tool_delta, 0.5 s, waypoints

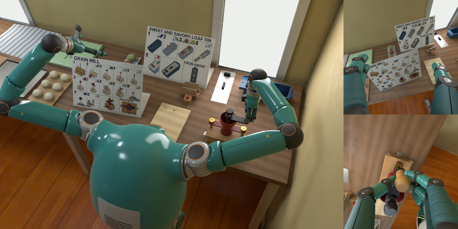R 306 1111 886, -4 100 -7, 1 -7 -100, 12, tips 0 -15 144, 12 15 146, -12 14 146. L -390 826 1075, 35 61 71, 81 18 -56, 126, tips 0 75 145, 12 -74 147, -12 -74 147. Base. Camera 1338, -3 77 63, 100 4 0

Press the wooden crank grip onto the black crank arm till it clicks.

R500499516500500500488t500520490i500484493m500482492 L500500500500500500500 B500500500
